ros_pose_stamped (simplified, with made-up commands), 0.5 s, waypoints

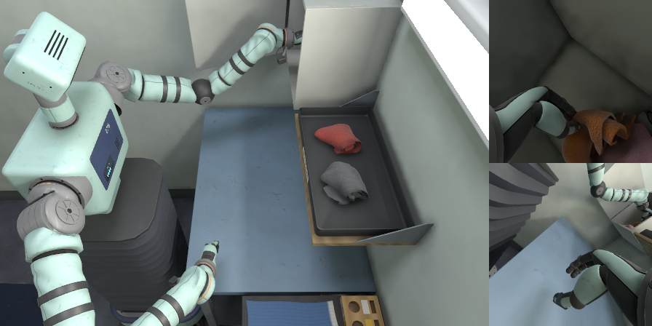R 340 -176 102, 4 20 -98, 18 96 21, 40, tips 13 13 104, 17 65 105, 4 66 105. L 713 395 469, 74 9 -66, -66 -7 -75, 4, tips 10 -30 104, 17 -45 105, 3 -47 105. Base. Camera 468 -588 1072, -2 63 -77, 100 1 -2
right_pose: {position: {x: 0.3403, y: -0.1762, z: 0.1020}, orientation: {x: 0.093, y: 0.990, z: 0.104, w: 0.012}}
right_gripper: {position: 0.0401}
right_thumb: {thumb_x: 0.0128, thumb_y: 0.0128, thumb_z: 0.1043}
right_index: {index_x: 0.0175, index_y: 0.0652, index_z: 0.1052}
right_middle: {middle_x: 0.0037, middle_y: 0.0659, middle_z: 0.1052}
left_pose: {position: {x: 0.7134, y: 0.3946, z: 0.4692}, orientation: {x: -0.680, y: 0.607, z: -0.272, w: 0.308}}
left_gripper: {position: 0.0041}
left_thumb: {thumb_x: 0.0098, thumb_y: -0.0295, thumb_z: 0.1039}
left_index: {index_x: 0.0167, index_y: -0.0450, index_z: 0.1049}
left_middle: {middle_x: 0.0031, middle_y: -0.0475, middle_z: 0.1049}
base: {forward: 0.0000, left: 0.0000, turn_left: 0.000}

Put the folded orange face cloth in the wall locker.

right_pose: {position: {x: 0.3408, y: -0.1770, z: 0.1021}, orientation: {x: 0.092, y: 0.990, z: 0.103, w: 0.012}}
right_gripper: {position: 0.0400}
right_thumb: {thumb_x: 0.0127, thumb_y: 0.0129, thumb_z: 0.1043}
right_index: {index_x: 0.0176, index_y: 0.0654, index_z: 0.1049}
right_middle: {middle_x: 0.0039, middle_y: 0.0653, middle_z: 0.1051}
left_pose: {position: {x: 0.7094, y: 0.3946, z: 0.4652}, orientation: {x: -0.680, y: 0.608, z: -0.271, w: 0.307}}
left_gripper: {position: 0.0000}
left_thumb: {thumb_x: 0.0141, thumb_y: -0.0444, thumb_z: 0.0988}
left_index: {index_x: 0.0165, index_y: -0.0349, index_z: 0.1006}
left_middle: {middle_x: 0.0035, middle_y: -0.0416, middle_z: 0.1022}
base: {forward: 0.0004, left: 0.0000, turn_left: 0.000}
